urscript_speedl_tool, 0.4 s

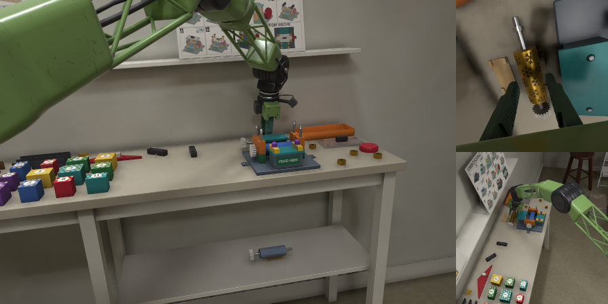R 113 338 1170, -5 97 25, 17 26 -95, 42. Base. Camera 382, -2 32 95, 100 5 0

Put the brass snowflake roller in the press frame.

speedl(in_tool([0.002, 0.003, 0.065, 0.00, 0.00, 0.00]), a=5)
rq_move(151)
set_base([0.000, 0.000, 0.000])
